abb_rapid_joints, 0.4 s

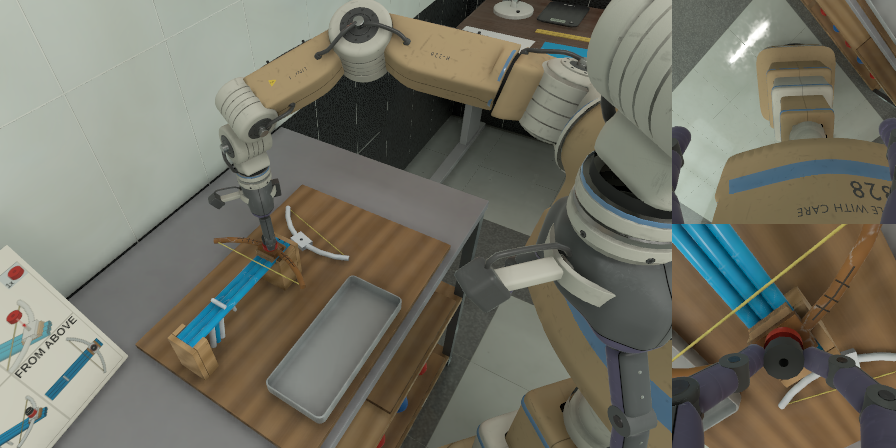R joints 106 44 -133 65 -65 23 -160, 443 -483 154, -1 0 -100, 3 -100 0, 23, tips 0 -20 146, 0 19 146. L joints 168 -2 -121 89 -54 78 -85, 276 68 517, 0 0 -100, 0 -100 0, 126, tips 0 75 146, 0 -74 147. Torso joints 569. Base. Camera 456 199 848, -15 -69 -71, -96 27 -5
T_ROB_R: MoveAbsJ [105.9,44.2,-132.7,65.4,-65.1,22.8,-159.5], vmax, fine, tool0;
T_ROB_R: g_MoveTo 22.6;
T_ROB_R: Set_thumb [0.0,-20.1,146.1];
T_ROB_R: Set_index [0.0,19.1,146.5];
T_ROB_L: MoveAbsJ [168.3,-1.9,-121.0,88.9,-54.1,78.3,-85.0], vmax, fine, tool0;
T_ROB_L: g_MoveTo 126.1;
T_ROB_L: Set_thumb [0.0,74.6,146.0];
T_ROB_L: Set_index [0.0,-74.0,146.6];
Set_torso [568.7];
Set_base [0.0,0.0,0.0];

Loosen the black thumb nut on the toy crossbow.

T_ROB_R: MoveAbsJ [106.3,45.0,-132.6,66.7,-64.7,22.0,-159.8], vmax, fine, tool0;
T_ROB_R: g_MoveTo 32.1;
T_ROB_R: Set_thumb [0.0,-24.7,146.1];
T_ROB_R: Set_index [0.0,23.7,146.6];
Set_base [0.0,-0.1,0.0];
